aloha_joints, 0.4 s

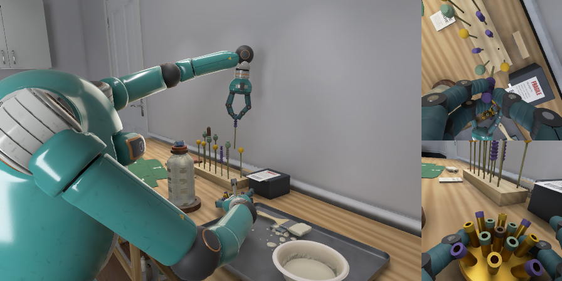R joints 57 13 -57 69 117 -24 2, 472 223 34, 13 97 -22, 98 -10 15, 72, tips 0 -32 147, 12 75 147, -12 39 147. L joints 104 69 -72 57 -84 109 4, 553 416 298, -12 4 -99, 98 -14 -12, 1, tips 0 9 145, 12 -12 146, -12 -7 146. Torso joints 457. Base. Camera 211 -711 447, 20 96 -21, 98 -21 -3
[1.823, 1.202, -1.254, 1.000, -1.468, 1.910, 0.076, 0.01, 0.000, 0.009, 0.145, 0.012, -0.012, 0.146, -0.012, -0.007, 0.146, 0.998, 0.230, -0.994, 1.199, 2.038, -0.420, 0.043, 0.57, 0.000, -0.032, 0.147, 0.012, 0.075, 0.147, -0.012, 0.039, 0.147, 0.457, 0.000, 0.000, 0.000]

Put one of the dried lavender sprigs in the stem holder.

[1.937, 1.073, -1.488, 1.168, -1.352, 1.853, 0.360, 0.00, 0.000, 0.006, 0.144, 0.012, -0.006, 0.144, -0.012, -0.007, 0.146, 0.995, 0.229, -0.992, 1.196, 2.039, -0.423, 0.040, 0.45, 0.000, -0.017, 0.144, 0.012, 0.075, 0.147, -0.012, 0.019, 0.144, 0.457, 0.000, 0.000, 0.000]
